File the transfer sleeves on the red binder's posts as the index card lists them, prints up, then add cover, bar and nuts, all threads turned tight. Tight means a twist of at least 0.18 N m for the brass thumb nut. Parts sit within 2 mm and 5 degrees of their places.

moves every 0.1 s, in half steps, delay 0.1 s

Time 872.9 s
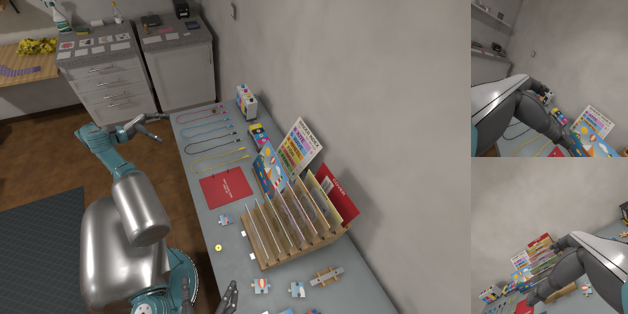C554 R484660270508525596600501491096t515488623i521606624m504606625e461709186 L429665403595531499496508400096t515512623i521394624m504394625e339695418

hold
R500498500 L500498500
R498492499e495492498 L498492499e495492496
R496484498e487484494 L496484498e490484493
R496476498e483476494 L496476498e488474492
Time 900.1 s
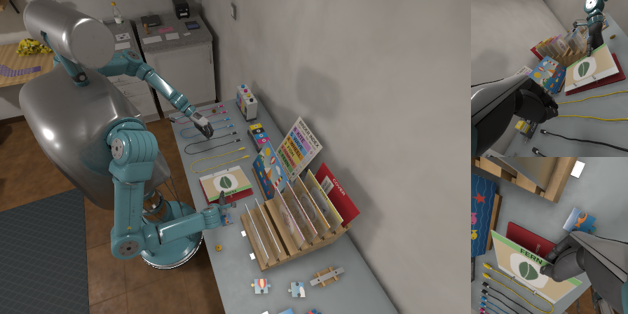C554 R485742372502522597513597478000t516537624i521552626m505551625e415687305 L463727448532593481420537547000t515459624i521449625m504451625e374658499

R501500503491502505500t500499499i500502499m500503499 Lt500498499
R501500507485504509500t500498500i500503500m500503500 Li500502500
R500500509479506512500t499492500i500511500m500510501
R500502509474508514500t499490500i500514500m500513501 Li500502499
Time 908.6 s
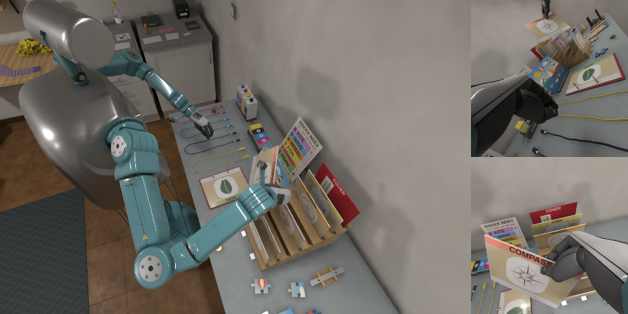C554 R525673345481567572590541484000t515539624i520550625m503551625e451656281 L463727448532593481420537547000t515459624i521449625m504451625e374657499

R453556522513524530500 Li500502499
R452558524513524530500
R453560527514526528500
R452560529514526528500
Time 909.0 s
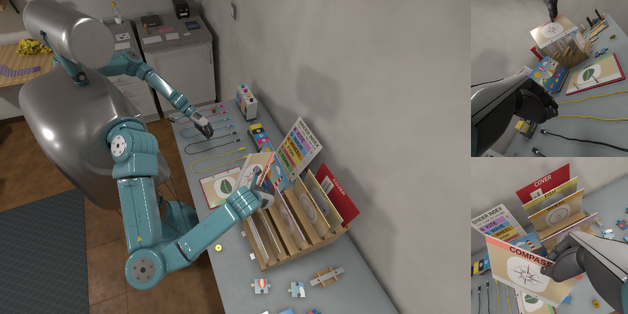C554 R516685350482556581575561474000t515539624i520550625m503551624e444661281 L463727448532593481420537547000t515459624i522449625m504451625e374657499

R449562530513524530500
R449566530513524530500
R448570532514524528500
R448570533514524528500e461524513
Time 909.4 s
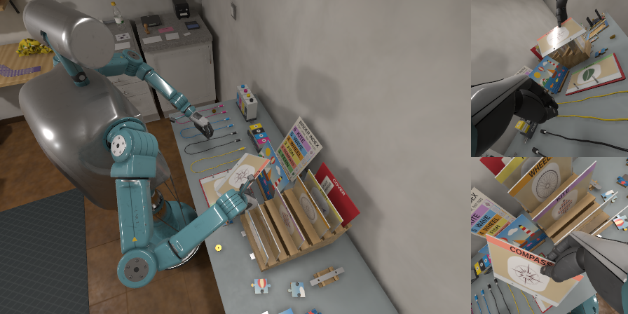C554 R505699357487544589555578469000t515539624i520550625m503551624e435667283 L463727448532593481420537547000t515459624i522449625m504451625e374657499

R447572535513524530500
R447574535513524530500
R447574535514524528500
R447574535512524527500 Li499503499
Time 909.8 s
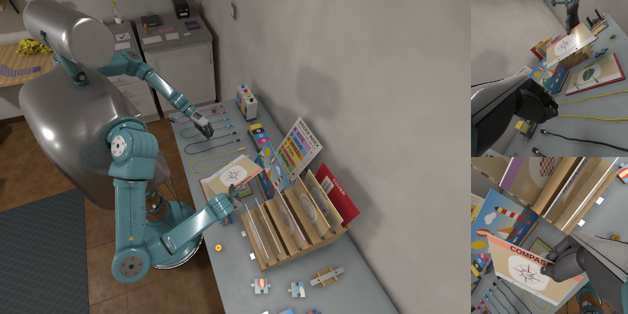C554 R494714365495533594532590470000t515539624i520550625m503551624e426673288 L463727448532593481420537547000t515459624i522449625m504451625e374657499

R447574535511524529500
R455574532511520525500
R466574522507514519500
R481556513504508511500
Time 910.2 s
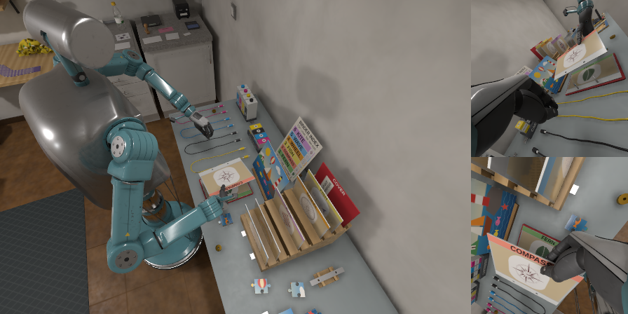C554 R485729372504526597511596474000t515539624i520550625m503551624e418680295 L463727448532593481420537547000t515459624i521449625m504451625e374657499

R491530505502504505500
Rt503530485m502493496
R500502500
hold
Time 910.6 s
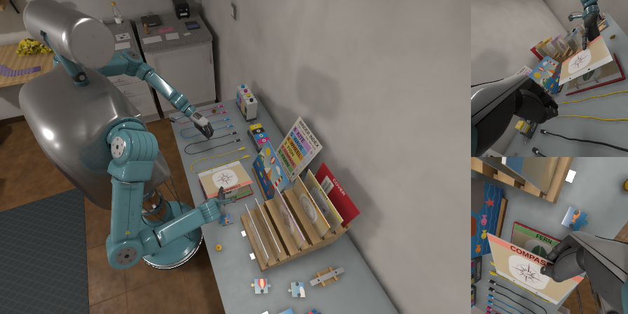C554 R484733372505525597509596475000t515539624i520550625m505551624e417681297 L463727448532593481420537547000t515459624i521449625m504451625e374657499

hold
hold
R500518500503500499500
R502534501505502498500
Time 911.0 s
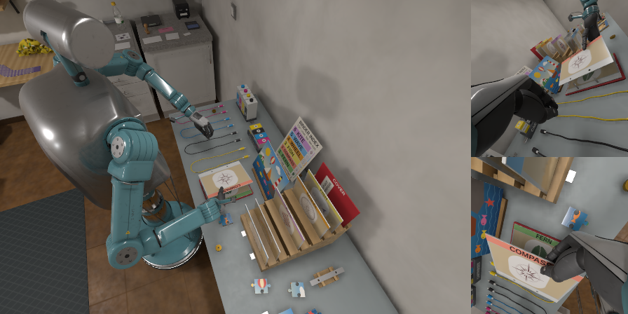C554 R484734373505525597509596475000t515539624i520550625m505551624e417681297 L463727448532593481420537547000t515459624i521449625m504451625e374657499

R502534501505502498500
R502524501
R500520500
R500516500498500499500 Li500502499
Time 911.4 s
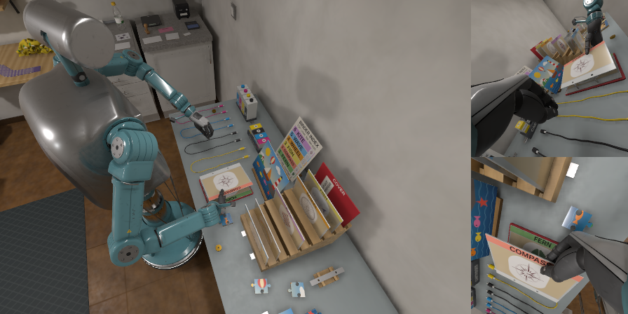C554 R484740373506522597510597477000t515539624i520550625m505551624e417683299 L463727448532593481420537547000t515459624i521449625m504451625e374657499

R499512502495500498500
R499510502493500497500
R499506502495500498500 Lt500498499
R499502502496500498500
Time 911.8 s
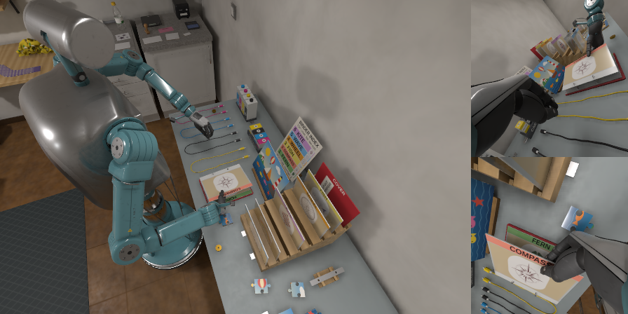C554 R484742373506526596511596474000t515539624i520550625m505551624e417684300 L463727448532593481420537547000t515459624i521449625m504451625e374657499

hold
hold
Rt502523490i499485493m500494497
Rt501508497i500495498m500498499
Rt500499500i500501500m500501500 Li500503500
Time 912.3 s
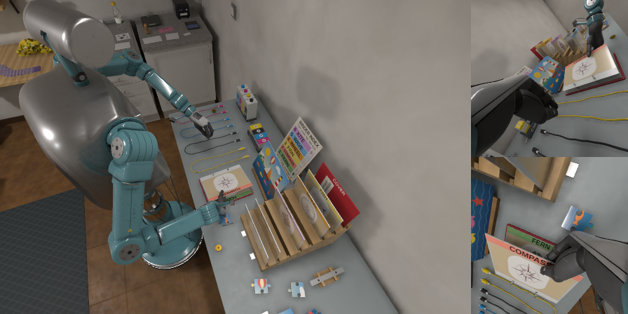C554 R484742373507527596511596473000t515538624i521550625m505551624e416684300 L463727448532593481420537547000t514459623i521449625m504451625e374657499

Rt500499500
R501500503493500506500t500499500i499502500m500502500
R501500507484502510500t500499500i499502500m500503500 Lt501497500
R500500509478502514500t500495499i500507499m500507500 Li499503499
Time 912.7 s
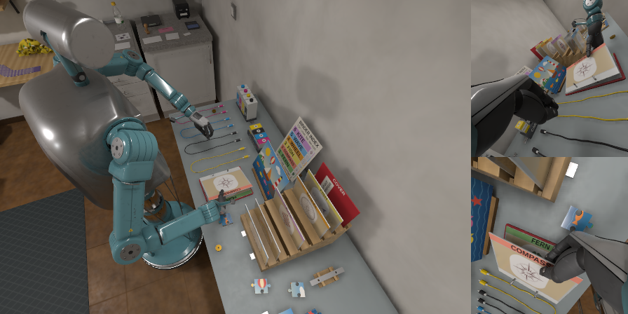C554 R484743374506532595508594468003t515536624i520553625m505554624e418685301 L463727448532593481420537547000t514460624i521450626m504451625e374657499

R502500510475502517500t500490500i500514500m500512501
R502504510472502514500m499511501 Lt501496499
R503510508470502508500i501508501m499509501 Lt501497499
R501514507467500505500m499505500 Li500502499
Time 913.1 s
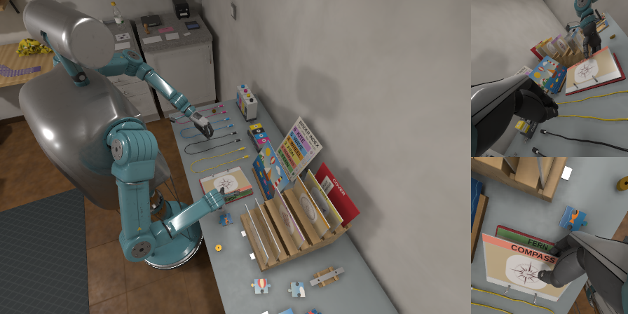C554 R485744375504550586499587450025t515527624i521567625m504567626e425688304 L464727448532593481420537547000t514459624i521450626m504451625e374657499

R502516505468500503500m499503499
R506512496473500501500
R510508483480500500500m500499500
R516500465487500501500 Lt501497499
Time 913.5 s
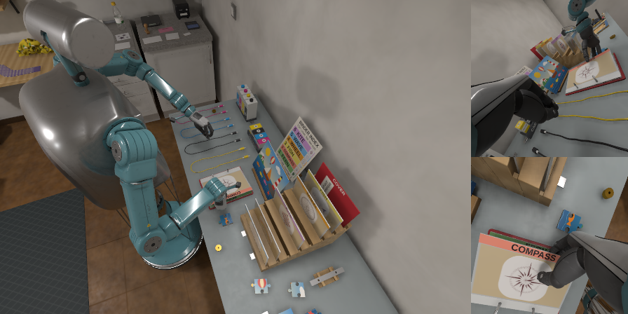C554 R486747374503566575498575434027t515526624i521567626m504567624e430690307 L463727448532593481420537547000t514461624i521452625m504451625e374657499

R520488456491498500500 Li500499500
R522454466493496497500
R522420486491492491500e533482475
R530410502490484484500m500499500e548482480
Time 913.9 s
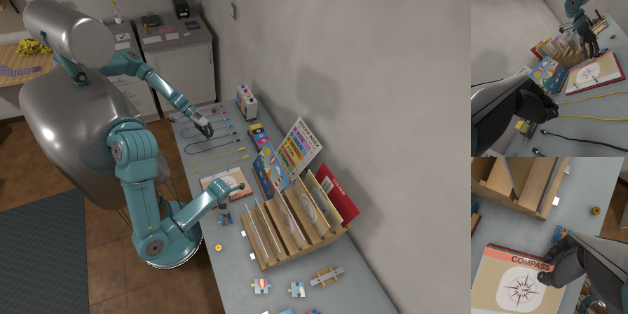C554 R490739367503571570501570429027t515526624i521567626m504568625e434687303 L463727447532593481420537547000t514461624i521452625m504451625e374658499

R538418513490476478500 Li501499500
R543424517492472474500
R544424515492470474500
R543426513492470474500 Lt501497499i500498500
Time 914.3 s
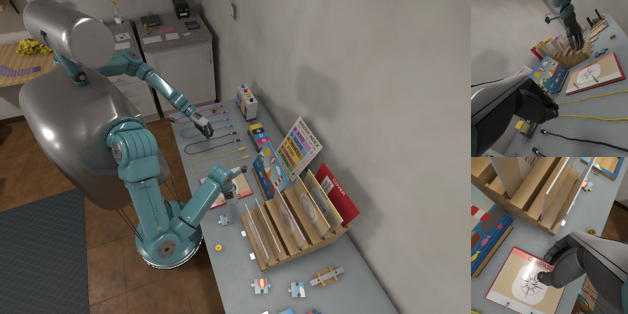C554 R498722370503575566527563427027t515526624i521567626m504567625e446684301 L463727448532593481420537547000t514461624i522452625m504451625e374657499

R546430510492472474500 Li500498500
R548434506493472473500e552468486 Li500498500
R549436503492472474500
R551438499494472475500
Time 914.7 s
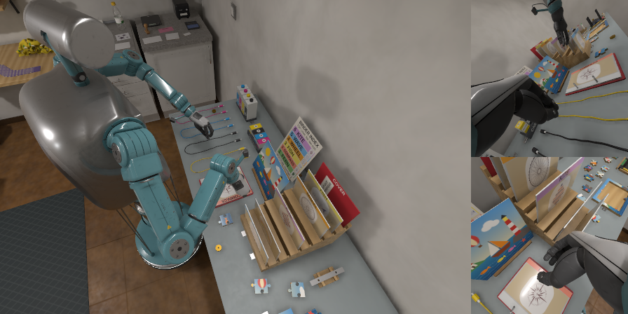C554 R508708371504579561552551432027t515526624i521567626m504567625e457678298 L463727448532593481420537547000t514461624i521452625m504451625e374658499

R554442496494472475500
R556446492492472474500
R558448489493472473500
R559452485493472473500 Lt500497498
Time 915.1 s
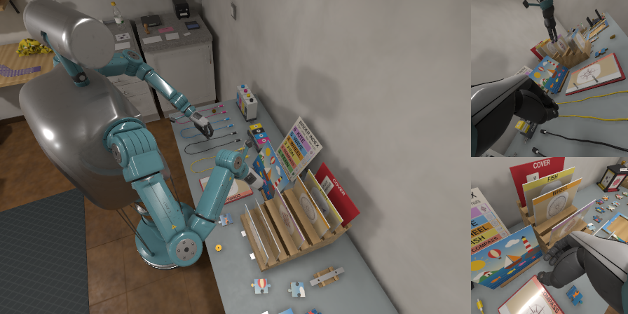C554 R520696369507581558574535442027t515526624i521567626m504567625e463671295 L463727448532593481420537547000t514461624i521452625m504451625e374658499

R561456482493472473500e509466480
R563458478493472473500
R564460474490472474500
R567462469490472474500
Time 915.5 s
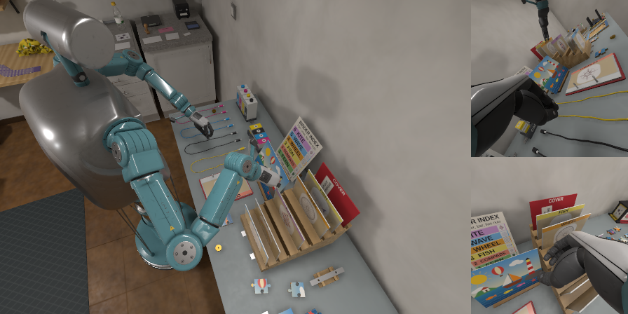C554 R534687364510583555589516458027t515526624i521567626m504567625e465664291 L463727448532593481420537547000t514461623i521452625m504451625e374658499

R570464466493472473500
R571470464493474473500
R573474460493474473500e502480490
R576476458492472474500
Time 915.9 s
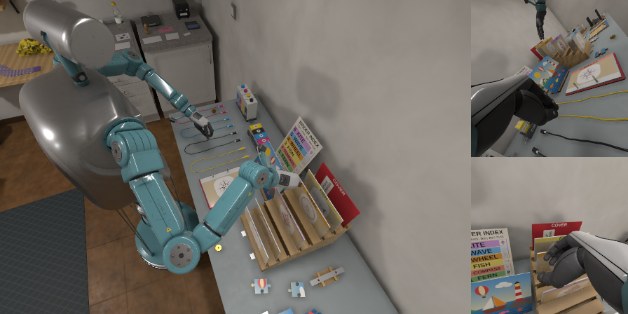C554 R549681357516584552597497476027t515526624i521567626m504567625e465661289 L463727448532593481420537547000t514461623i521452625m504451625e374658499

R578478454492472474500
R580482450491472472500
R581484447491472472500
R582486445491472472500
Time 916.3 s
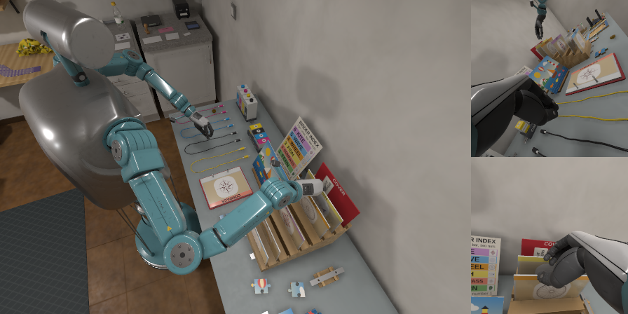C554 R566677347520584551597477498027t515526624i521567626m504567625e469655288 L463727448532593481420537547000t514461623i521452625m504451625e374658499

R579490446492474474500
R567506454495478478500
R548518467495484482500
R523520482
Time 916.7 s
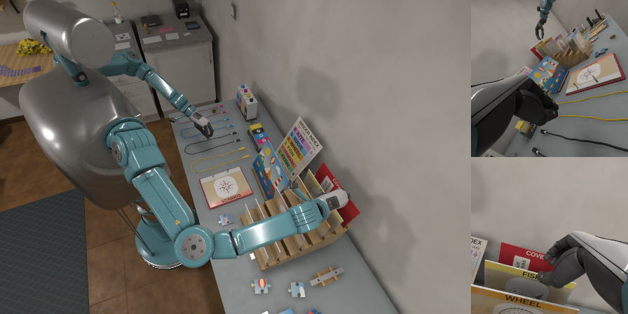C554 R580677337525582551592463514027t515526624i521567626m504567625e476652292 L464727448532593481420537547000t514461623i521452625m504451625e374658499

R507510494
hold
R500502500
hold
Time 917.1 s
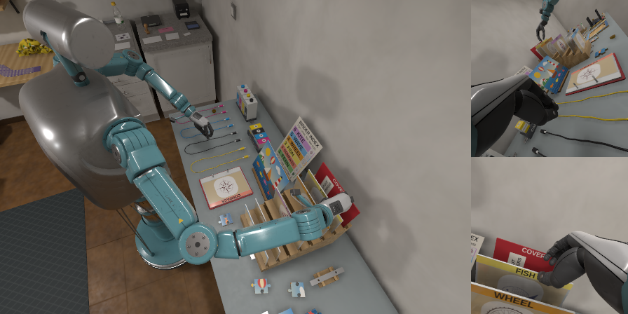C554 R581678336526582551591462515027t515526624i521567626m504567625e476652293 L463727448532593481420537547000t514461623i521452625m504451625e374657499

hold
hold
R498520499t500504500i500493500m500495500
R499538497e498516505
R499544497t500504500i500493499m500495500e497518507
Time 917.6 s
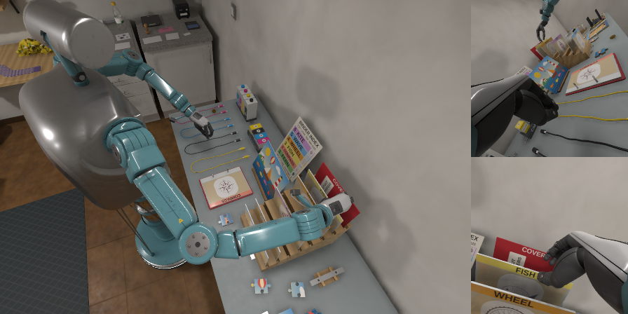C554 R581681336526582551591462515022t515527624i521564626m504565625e476654294 L463727448532593481420537547000t514461623i521452625m504451625e374658499

R500538500t500504500i500493499m500495500e499518508
R500528500i500494500m500495500e499514508
R500518500t500504500m500495500e499510506
Rt500504500i500495500m500495500e501504503
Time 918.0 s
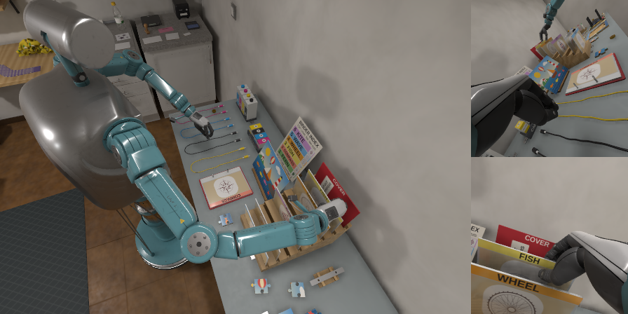C554 R581688336526582551591462515011t516532624i521556626m504559625e476657295 L463727448532593481420537547000t514461623i521452625m504451625e374657499

R500504500t500504500i500495500m500495500
Rt500504500m500494500
Rt499504500
Rt500506498i499493497m500498498
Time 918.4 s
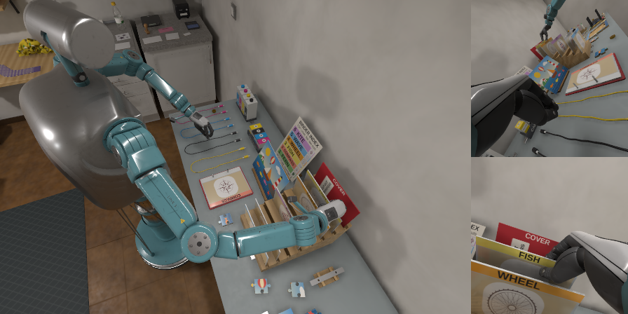C554 R581689336526582551591462515003t515535625i522553626m504552626e476657295 L463727448532593481420537547000t514461623i521452625m504451625e374658499

Rt502518493i498486494m501496497
Rt504529486i498480490m501492494
R500492500499498502500t504530485i498481490m501491495
R502476501497496507500t504530486i498480490m500491495
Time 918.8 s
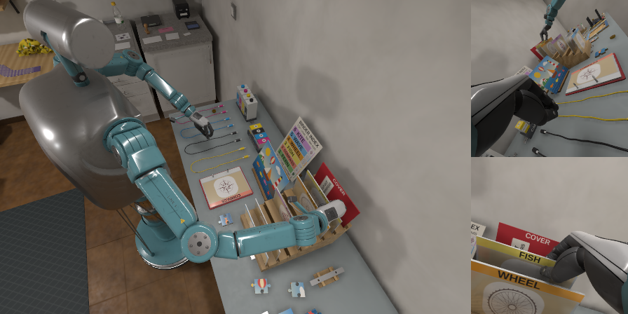C554 R580688336525583550591463516000t515538623i520550625m505551624e476657295 L463727448532593481420537547000t514461623i521452625m504451625e374658499

R504460502493492515500t504529486
R505450502493490521500
R503438503493490521500
R496426505494490517500
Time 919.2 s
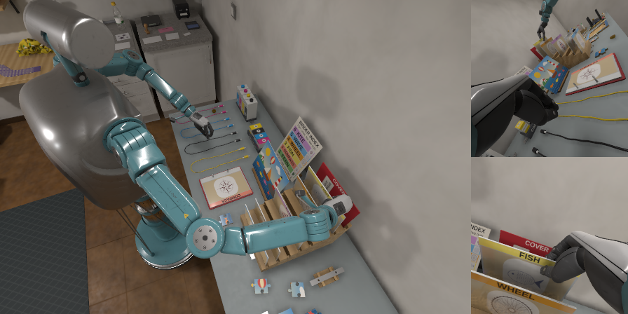C554 R581679336511587547594476523000t515538624i521549625m504551624e483646296 L464727448532593481420537547000t514461623i521452625m504451625e374658499

R485414509494492513500
R476400515496496509500
R469394519498498505500
R464392521499500506500
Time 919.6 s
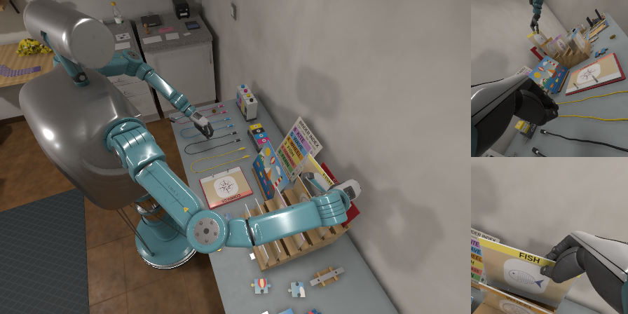C554 R576659339503589545595483528000t515538624i521549625m504551624e484637294 L463727448532593481420537547000t514461623i521452625m504451625e374658499

R452408520503504512500
R435434517506512520500
R425474510510518526500
R426512504514522528500
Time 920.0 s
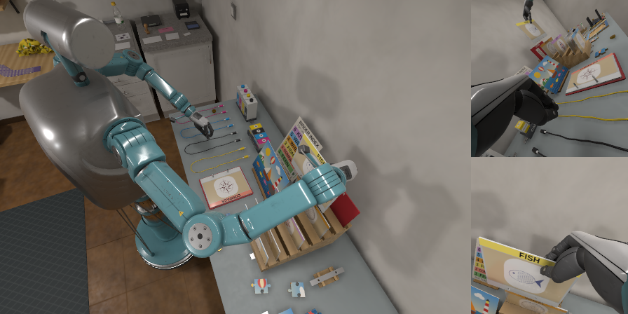C554 R563645342495587549598494519000t515538624i521549625m504551624e482640293 L463727448532593481420537547000t514461623i521452625m504451625e374658499

R430540499515524531500
R432552500515524531500e461560489
R431554502513524530500e458556490
R432554504513524530500
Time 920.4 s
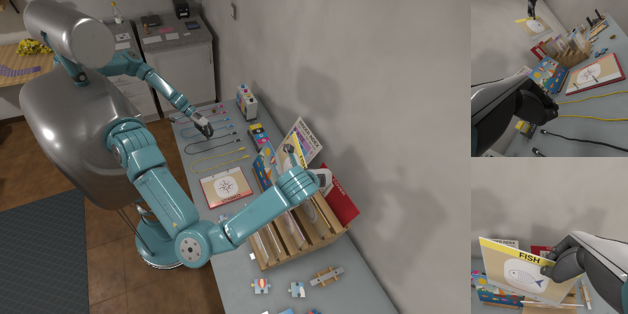C554 R548654343488580559599514502000t515538624i521549625m504551624e474653291 L464727448532593481420537547000t514461623i521452625m504451625e374657499

R434556505513524530500
R435558508513524530500
R436558511513524530500
R437560513515524531500i497480490m501492497
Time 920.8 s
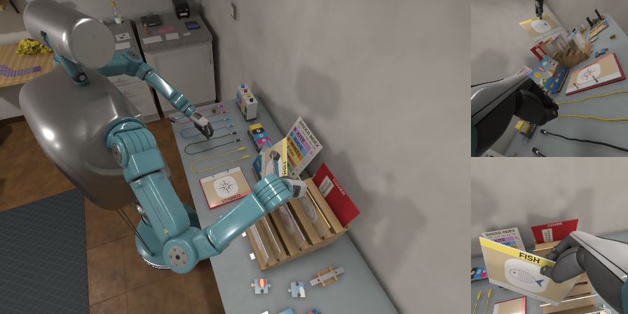C554 R534665345484571569593534486000t515538624i521549625m504551624e464665291 L463727448532593481420537547000t514461623i521452625m504451625e374658499

R438562516515522531500
R439564518513522530500
R440566521513524530500
R439568523513524530500
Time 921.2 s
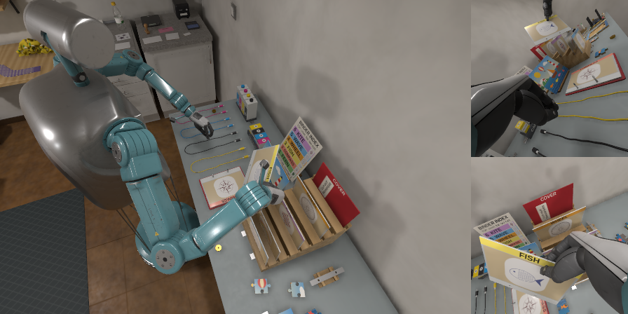C554 R522678349483560578580555476000t515538624i521549625m504551625e452675293 L463727448532593481420537547000t514461623i521452625m504451625e374658499

R440570526513524530500
R442572526513524530500
R443574529514524528500t505530485
R442576531514524528500
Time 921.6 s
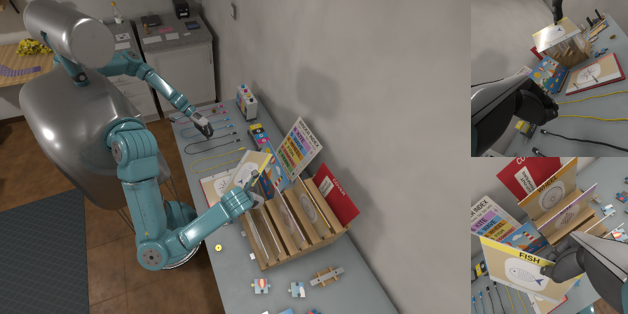C554 R509693355486548587561573469000t515538624i521549625m504551625e438683298 L463727448532593481420537547000t514461623i521452625m504451625e374658499

R443576534513524530500
R445578534513524530500
R444578536513524530500
R444578536514524528500e432514535
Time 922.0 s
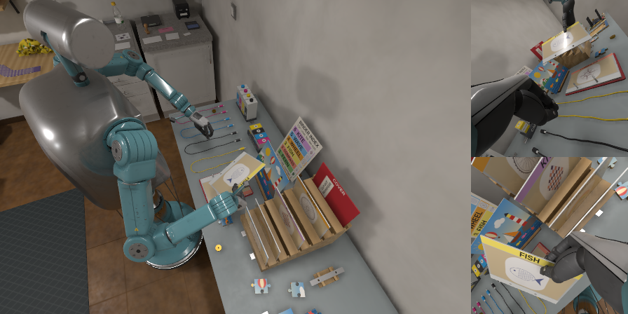C554 R498709363493537593538587468000t515538624i521549625m504551625e423689305 L463727448532593481420537547000t514461623i521452625m504451625e374658499

R444578536512524527500e440496512
R444578536511524529500e452482489
R451576531511522525500e469476477
R466574522509516519500e487480475
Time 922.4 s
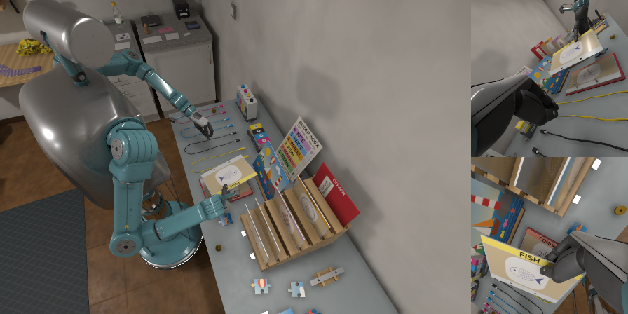C554 R487725371503528596515595472000t515538624i521549625m504550625e413687305 L463727448532593481420537547000t514461623i521452625m504451625e374657499

R480558511504508511500e500488480
R492530503e504494491
R499510502
R500502500500500500500
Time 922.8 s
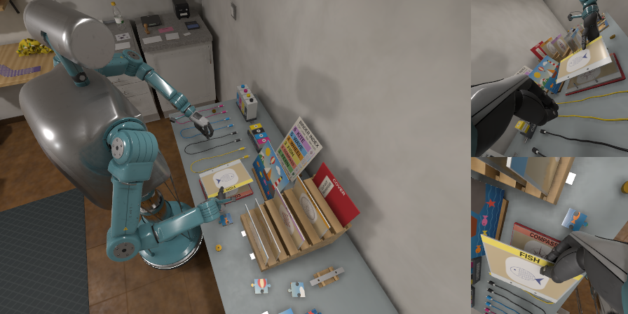C554 R484733372505527596510596473000t515538624i521549625m504550625e413685303 L464727448532593481420537547000t514461623i521452625m504451625e374657499

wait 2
Li500499500
R500502500
R501516503499502506500
R501530503500502511500
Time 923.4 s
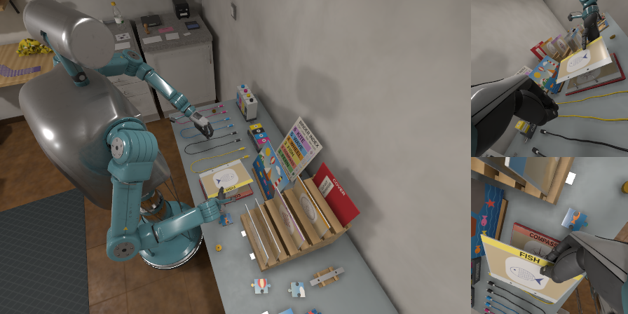C554 R484733372505527596509596473000t515538624i521549625m504550625e414685303 L463727448532593481420537547000t514461623i521452625m504451625e374657499

R501532503498502510500
R500524500
R500518500 Li501498500
R499516502
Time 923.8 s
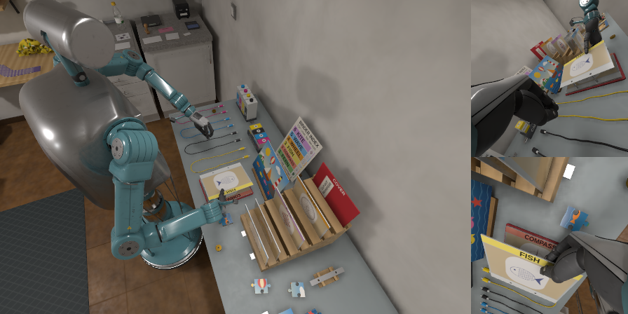C554 R485739373505528596503596472000t515538624i521549625m504550625e415687305 L463727448532593481420537547000t514461623i521452625m504451625e374657499

R499512502496500498500
R499510502493500497500
R499506502493500497500
hold
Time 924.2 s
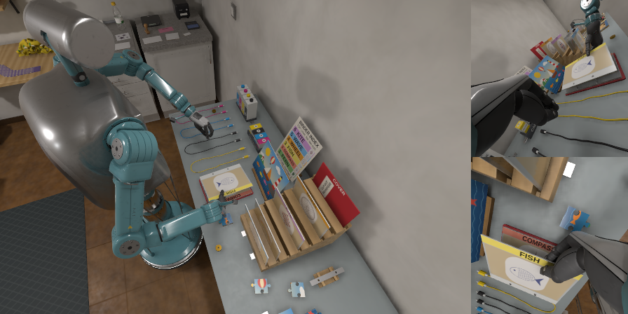C554 R484742373505531595505595469000t515538624i521549625m504550625e415688306 L463727448532593481420537547000t514461623i522452625m504451625e374657499

hold
hold
Rt502516494i498490496m501497498
Rt501500500i500499500m500499500
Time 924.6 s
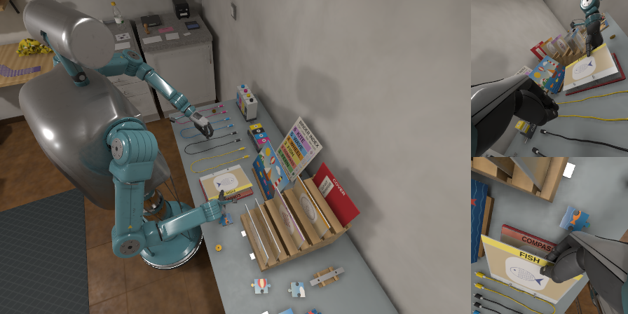C554 R484742373505532595505595468000t515538624i521549625m504550625e415688306 L463727448532593481420537547000t514461623i522452625m504451625e374657499

Rt500499500i500501500m500501500
R500500500497500501500t500499500i501501500m499502500 Li500498500
R500500504491500505500t500499500i500502500m500503500
R500500509484500506500t500498500i500503500m500503500
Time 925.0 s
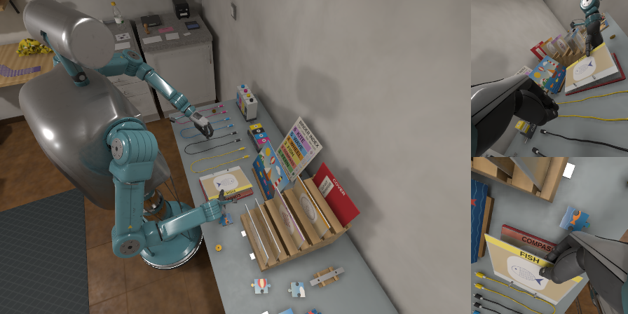C554 R484742373505533594504594467002t515535624i521551626m504552625e416688306 L463727448532593481420537547000t514461623i522452625m504451625e374657499

R501502512477502507500t500492500i500513500m500510500
R501504512472502509500t500489500i500514500m500513500
R502508510471502507500t500493500i500512500m500512500
R501514507470500504500t500498500m501509500
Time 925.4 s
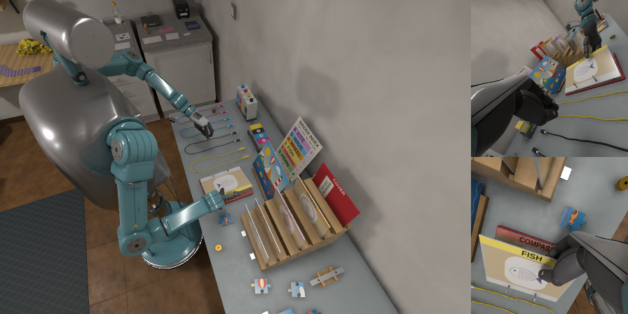C554 R484743375504549587499587451022t515527624i521563626m504564625e421691309 L463727448532593481420537547000t514461623i521452625m504451625e374657499

R502516505469500501500m501505500
R504514502471500500500
R511508481480500500500m500500501
R519500458488500501500
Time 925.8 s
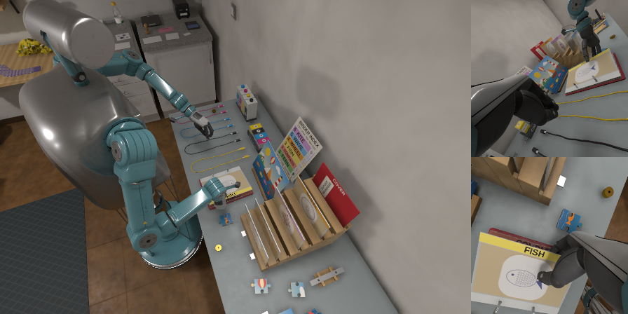C554 R485747375503566575498575434026t515526624i521567626m504566624e426693312 L463727448532593481420537547000t514461623i521452625m504451625e374657499

R521480454493500501500
R518454464495498498500e519484471 Li500498500
R516424479493492492500
R517402486491484487500m500499500
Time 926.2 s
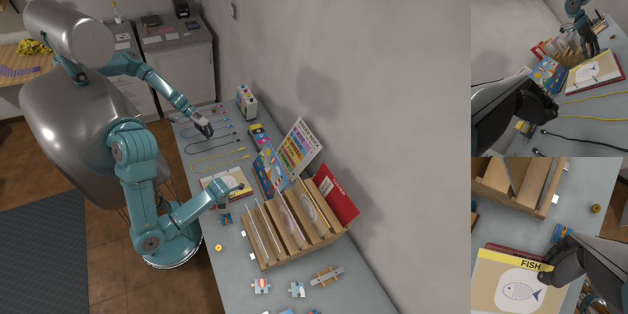C554 R489740367503570571499571430027t515526624i521567626m504569626e430690307 L463727447532593481420537547000t514461623i521452625m504451625e374658499

R525396489491478481500
R529398489493474477500
R534406487494472475500e548470467
R537414486492472474500
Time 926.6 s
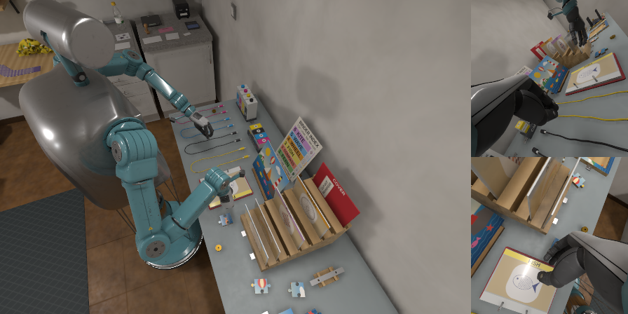C554 R494719364503574567521565427026t515526624i521567626m504568626e439685301 L463727448532593481420537547000t514461623i521452625m504451625e374658499

R540422485492472474500 Li501498500
R542428486492472474500
R545436483492472474500
R548442482492472474500
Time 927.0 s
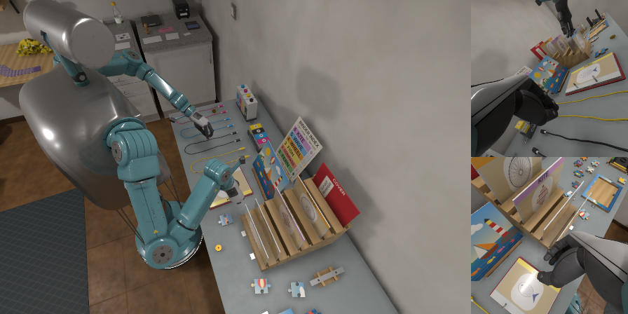C554 R503703361504578563547554430026t515526624i521567626m504568626e447679295 L463727448532593481420537547000t514461623i522452625m504451625e374658499

R550448481492472474500
R551452479492474474500
R554458478492474474500
R556464477492472474500e505474480
